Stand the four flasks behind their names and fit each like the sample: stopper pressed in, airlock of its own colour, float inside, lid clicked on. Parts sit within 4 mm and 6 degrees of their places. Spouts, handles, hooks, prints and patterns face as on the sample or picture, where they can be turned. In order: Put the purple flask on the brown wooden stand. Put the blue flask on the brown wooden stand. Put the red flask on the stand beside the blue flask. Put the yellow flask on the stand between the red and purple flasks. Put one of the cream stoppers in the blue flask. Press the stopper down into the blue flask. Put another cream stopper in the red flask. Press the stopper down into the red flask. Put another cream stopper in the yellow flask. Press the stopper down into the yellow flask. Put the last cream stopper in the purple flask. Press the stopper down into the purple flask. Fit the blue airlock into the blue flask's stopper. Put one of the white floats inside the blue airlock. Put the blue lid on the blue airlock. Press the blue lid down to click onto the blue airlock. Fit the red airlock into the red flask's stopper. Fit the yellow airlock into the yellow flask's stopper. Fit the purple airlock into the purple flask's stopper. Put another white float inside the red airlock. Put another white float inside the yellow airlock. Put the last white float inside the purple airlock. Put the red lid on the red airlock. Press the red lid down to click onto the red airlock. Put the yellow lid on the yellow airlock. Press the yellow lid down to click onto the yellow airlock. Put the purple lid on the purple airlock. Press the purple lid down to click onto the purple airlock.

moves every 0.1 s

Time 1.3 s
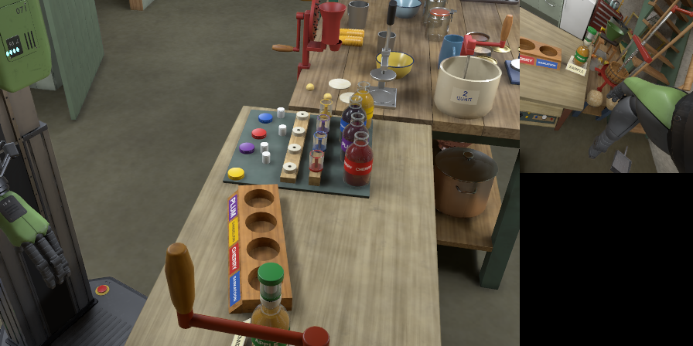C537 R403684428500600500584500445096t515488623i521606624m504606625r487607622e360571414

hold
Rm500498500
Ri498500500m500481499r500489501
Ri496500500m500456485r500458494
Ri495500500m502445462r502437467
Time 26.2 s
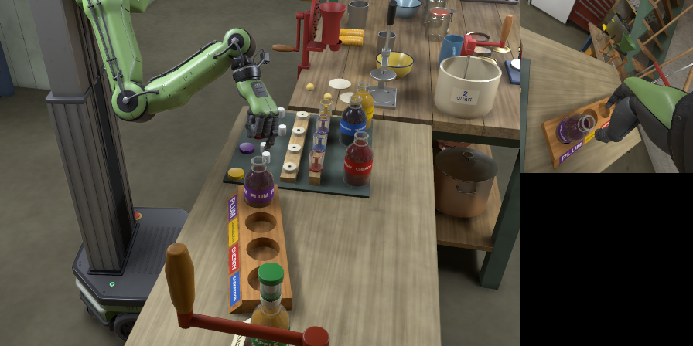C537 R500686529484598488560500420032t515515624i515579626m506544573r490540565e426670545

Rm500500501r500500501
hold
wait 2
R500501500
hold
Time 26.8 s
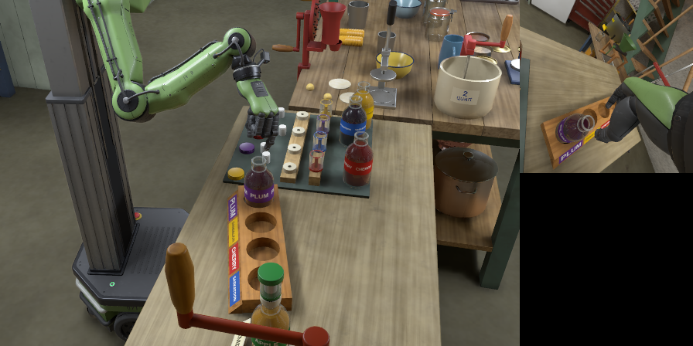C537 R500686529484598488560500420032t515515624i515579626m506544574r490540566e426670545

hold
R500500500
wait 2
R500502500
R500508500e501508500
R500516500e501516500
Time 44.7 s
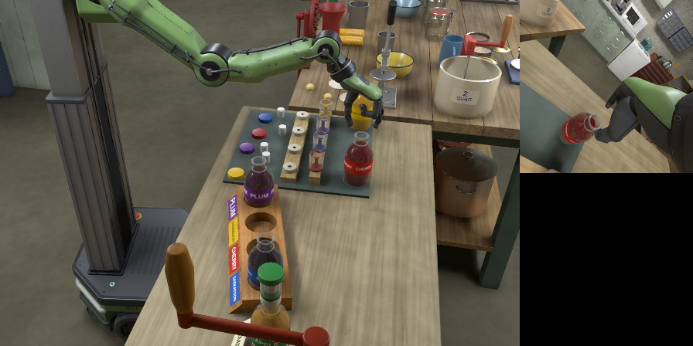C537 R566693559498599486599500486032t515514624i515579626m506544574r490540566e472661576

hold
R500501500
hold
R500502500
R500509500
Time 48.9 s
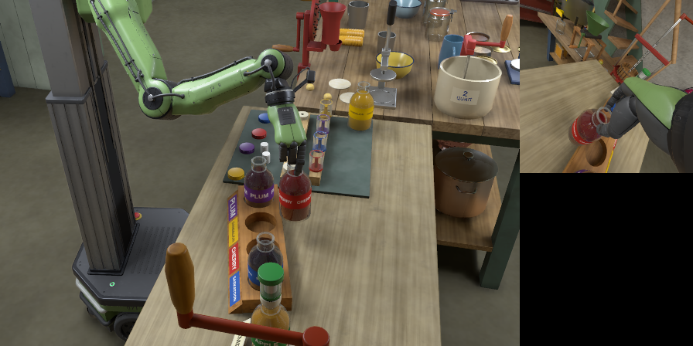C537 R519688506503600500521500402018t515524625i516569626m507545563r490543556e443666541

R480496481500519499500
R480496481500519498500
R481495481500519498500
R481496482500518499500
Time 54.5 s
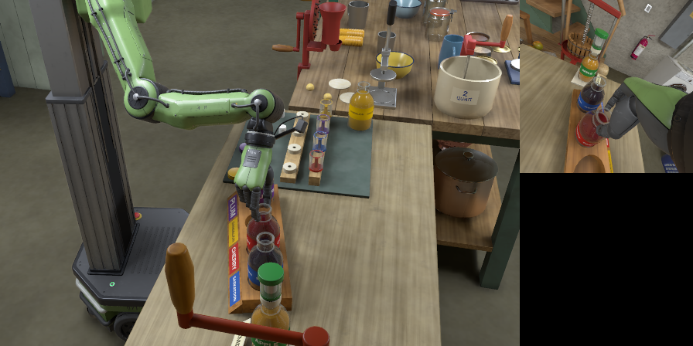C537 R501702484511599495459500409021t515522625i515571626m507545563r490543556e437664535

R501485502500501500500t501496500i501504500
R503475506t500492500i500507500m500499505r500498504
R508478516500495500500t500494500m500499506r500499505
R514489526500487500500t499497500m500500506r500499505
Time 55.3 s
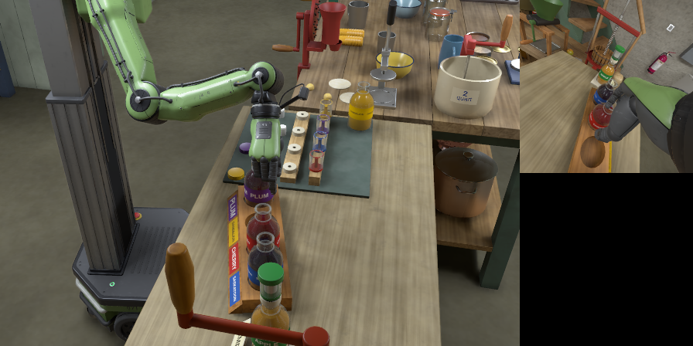C537 R509693498512599497483500402032t515515625i515579626m507544573r490541565e437667538

R517499531500481500500
R517499531500481500500
R518499532500482500500
R518499532500482500500
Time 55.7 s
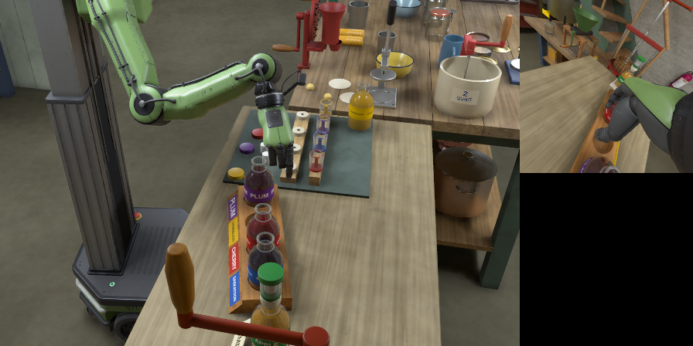C537 R516693513512599501513500401032t515515625i515579626m506544574r490540566e437671543

R519499533500481500500
R519498534500482500500
R520498535500482499500
R520499536500482499500
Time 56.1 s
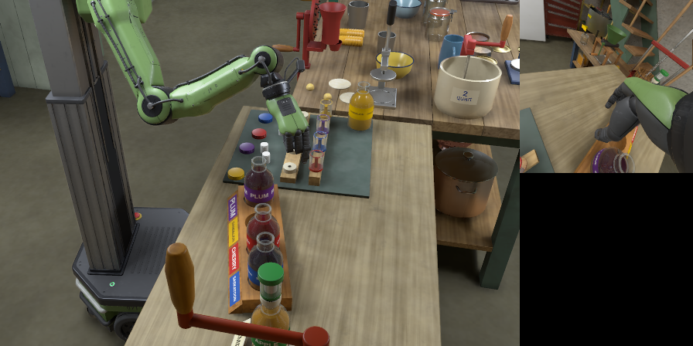C537 R524692527511599505540500408032t515515625i515579626m506544574r490540566e440675550

R520499537500482500500
R519498535500483500500
R513499523500489500500
hold
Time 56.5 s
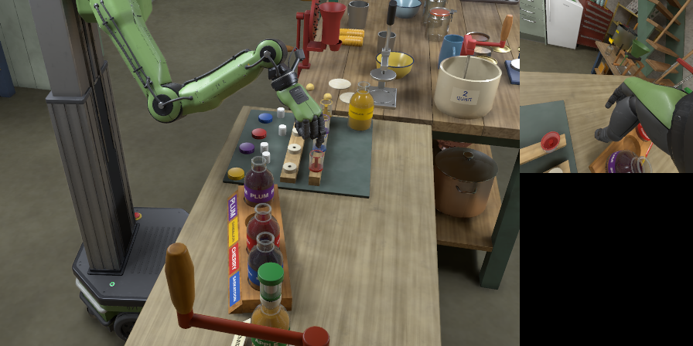C537 R531691540510599507560500420032t515515625i515579626m506544574r490540566e445677558

R501500501
hold
hold
hold
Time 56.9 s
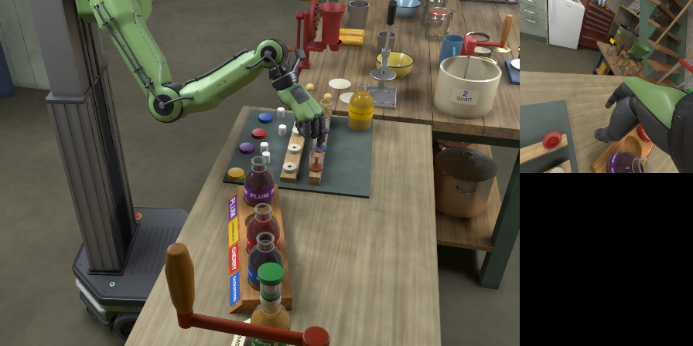C537 R531692540510599507560500420032t515515625i515579626m506544574r490540566e445677558

R500501501
R500501500
R500501500
hold
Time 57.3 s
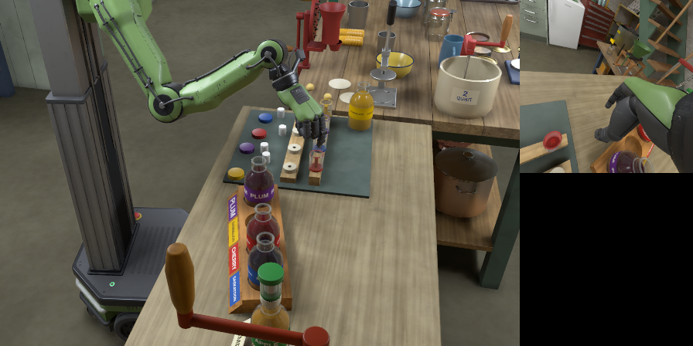C537 R531692541510599508560500420032t515515625i515579626m506544574r490540566e445677558

hold
R509499516500492500500
R518499533500485500500
R523498542500482500500
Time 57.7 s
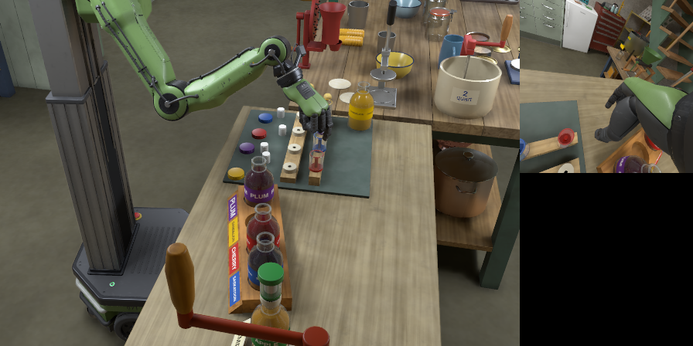C537 R536692549509599509570500429032t515515625i515579626m506544574r490540566e447678562

R524498543500481500500
R524498544500481500500
R524498546500482500500
R525498547501482499500
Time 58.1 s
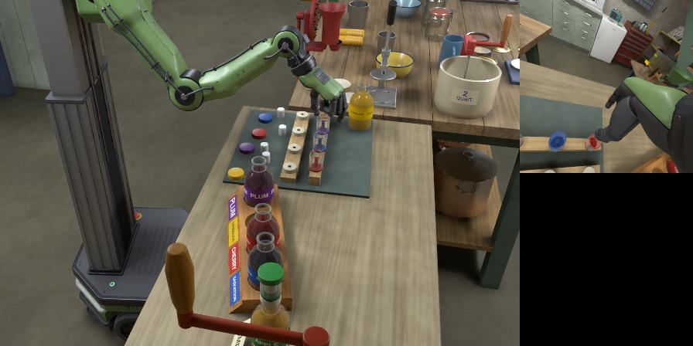C537 R546691568506599511587500451032t515515625i515579626m506544574r490540566e455678575

R527498549500482499500
R527498549500482500500
R526498549500483500500
R526498549501484500500
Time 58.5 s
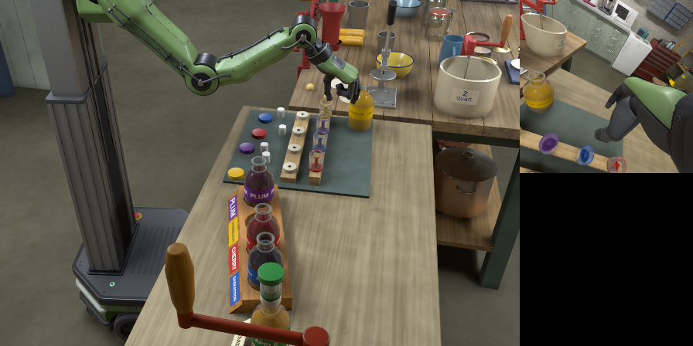C537 R557690589503599512597500475032t515515625i515579626m506544574r490540566e463673588

R526498549501485499500
R526497549501486499500
R526498548500487500500
R525498547500488500500
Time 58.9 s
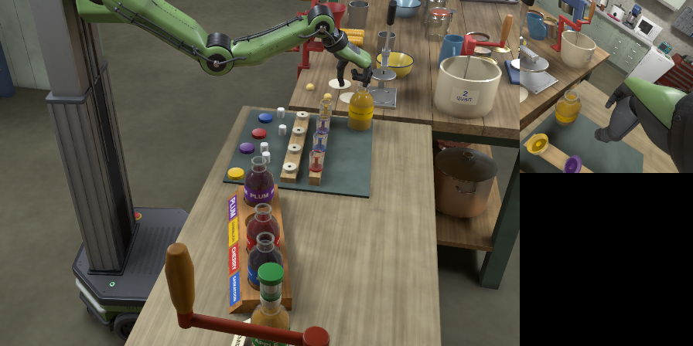C537 R567689609500599513600501495032t515515625i515579626m506544574r490540566e472664599

R524498546501490499500
R522498542501492499500
R519499536500493500500
R514506526500496500500
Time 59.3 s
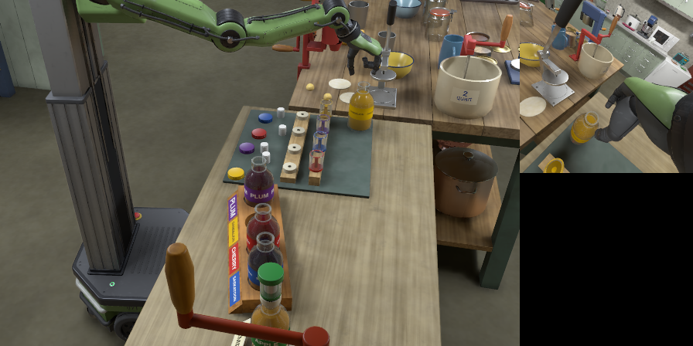C537 R576689626498599513600501507032t515515625i515579626m506544574r490540566e480650606

R509512517500498499500
R504512509
R501507503
R500503500
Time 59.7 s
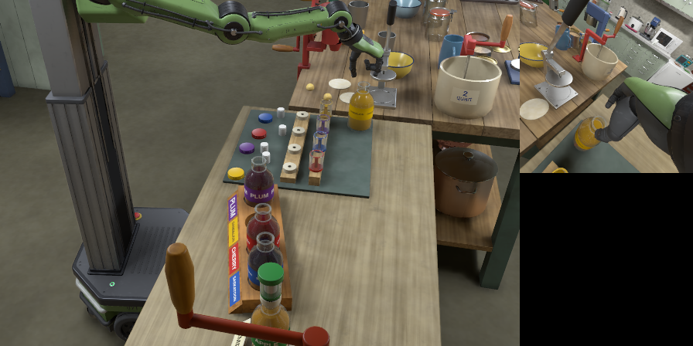C537 R578693629499599514600500508032t515515625i515579626m506544574r490540566e482646608

hold
R500501500
hold
hold
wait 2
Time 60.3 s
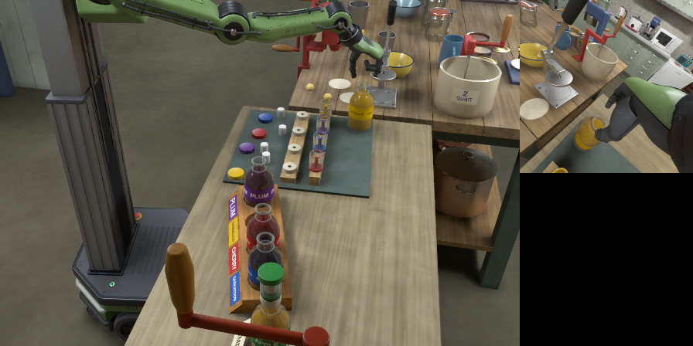C537 R578693629499599514600500508032t515515625i515579626m506544574r490540566e482646608

hold
R499500499
hold
hold
R500499500
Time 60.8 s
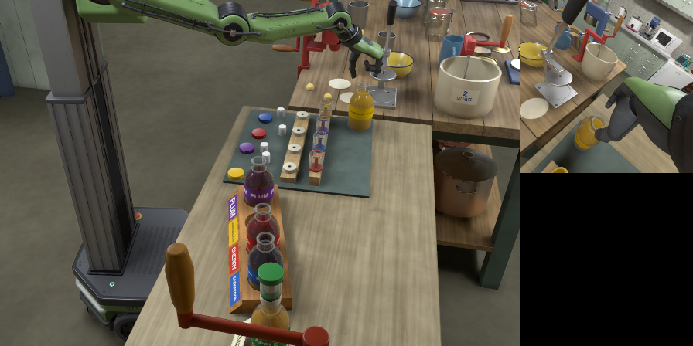C537 R577693629499599514600500508032t515515625i515579626m506544574r490540566e482646608

hold
R500501500
R500510499500501500500
R501518499
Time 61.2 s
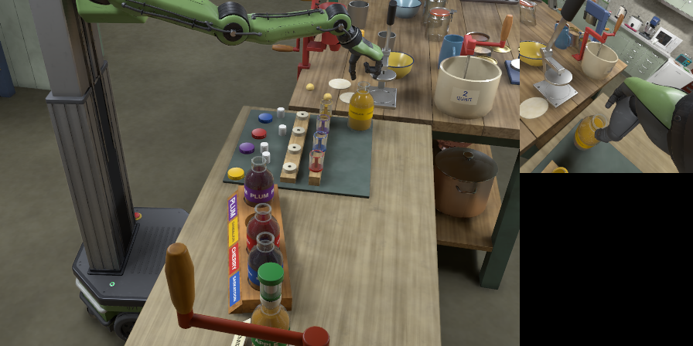C537 R578696629499599514600500507032t515515625i515579626m506544574r490540566e482646607

R501522499500501500500
R501519500500501500500t500504500i500496500
R500513500t500505500i500495500
R500506500t500505500i500495500
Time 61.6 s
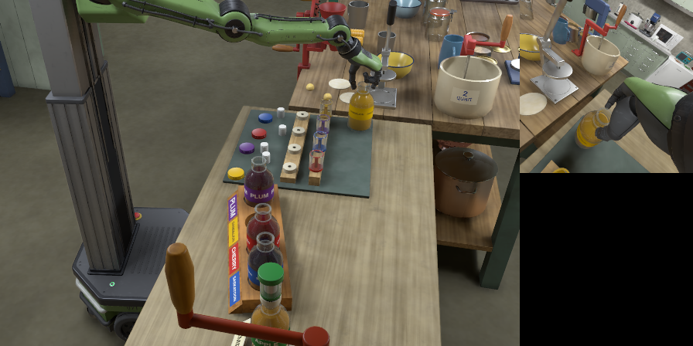C537 R578703629499599514600500506026t515518625i515575626m506544574r490540566e483644607

R500502500t500505500i500494500
R500501500t500505500i500494500
Rt500505500i500494500
Rt500505500i500499500
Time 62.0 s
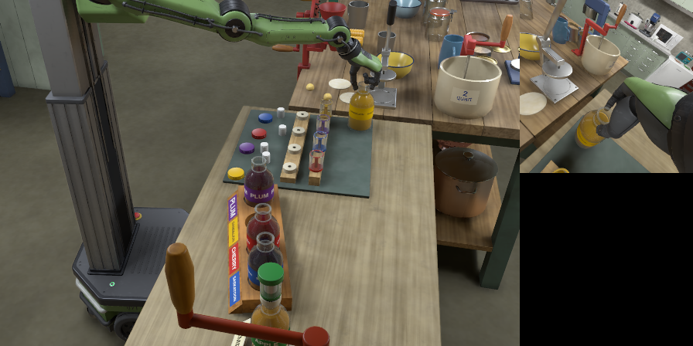C537 R578703629499599514600500506020t515523625i515572626m506544574r490540566e483643607

Rt500504499i500495499
Rt501510497i501486496m501500498r500500498
Rt501517495i502479494m501500497r500500497
Rt501519495i503478494m500500497
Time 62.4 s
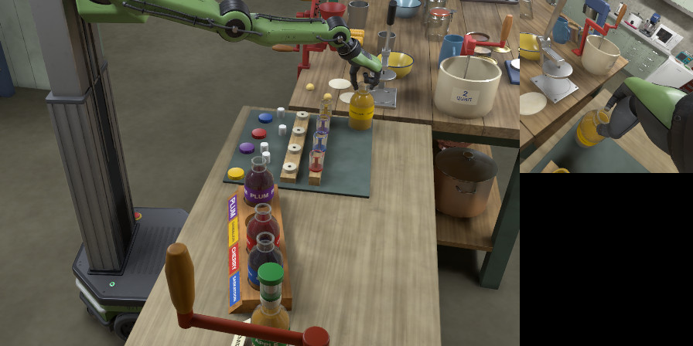C537 R578703629499599514600500506018t515524624i515570625m507544572r490540564e483643607

Rm500500497r500500497
R500497499t501519495m500500497r500500497
R499493497m500500497
R498488491500501500500m500500497r500500497
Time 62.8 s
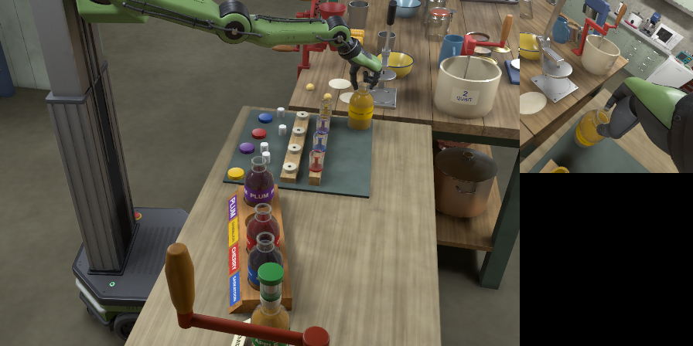C537 R578703628499599514600501506018t515524624i516569626m506544568r490540560e482645607

R497483485
R495480476499502499500m500500497r500501497
R492480467498504500500
R490483457498506500500m500500497r500501498
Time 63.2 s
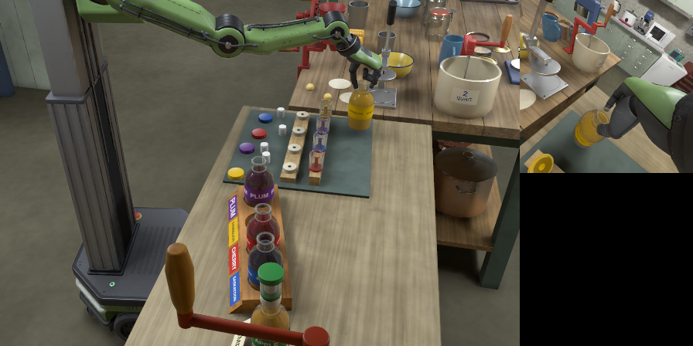C537 R576697618499599512600500503018t515524624i516569626m506544565r490541557e479653603

R489486451498508500500
R487488447497509500500
R487487446497510500500t502520494m500501499r500502499
R486488446497511500500
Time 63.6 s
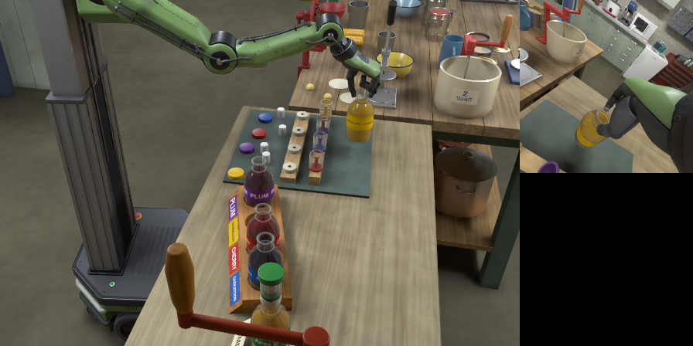C537 R571692597501600508599500490018t515524624i516569626m506544563r490542556e475660594

R486489446497511501500
R484489446497512501500
R482490446497512501500
R480491447497512501500
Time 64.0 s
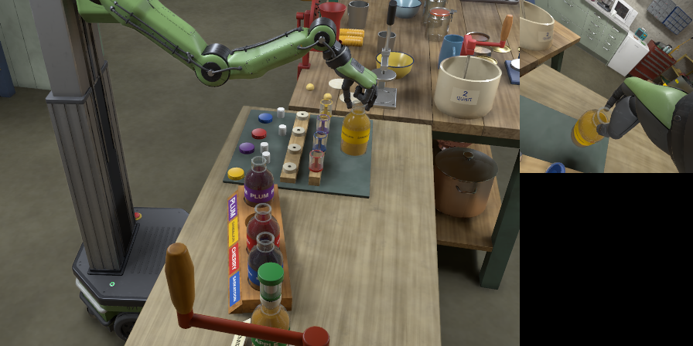C537 R564689571501600504596500471018t515524624i516569626m506545563r490544556e471664582

R478491447497513501500
R476492448497514501500
R474493450497514501500
R472494450497514502500
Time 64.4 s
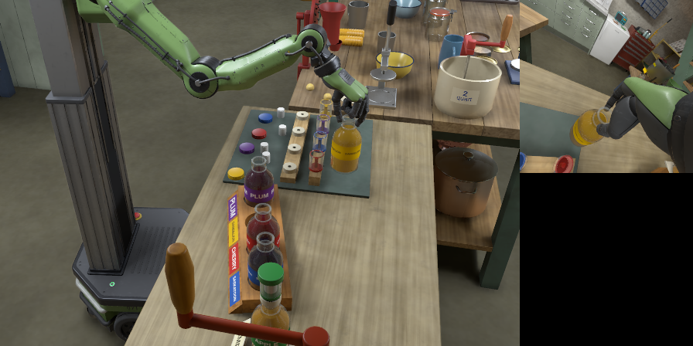C537 R554686549500600500588500452018t515524624i516569626m506545563r490544556e466666570

R471494450497515502500
R470494451498516502500
R469494452498517502500
R468494453498517502500
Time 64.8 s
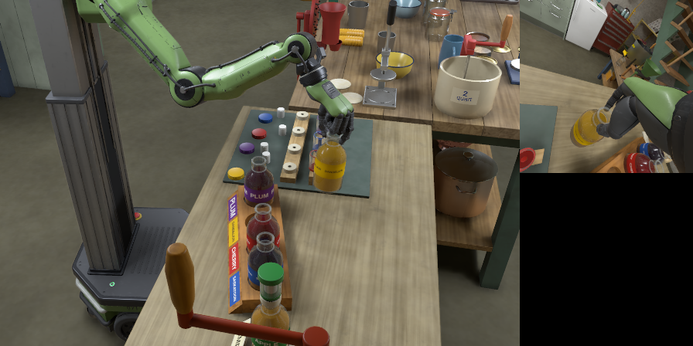C537 R542685528497600497574501432018t515524624i516569626m506545563r490544556e459666558

R467494455497517502500
R464496460498517502500
R462498466498518502500
R459499474499519502500
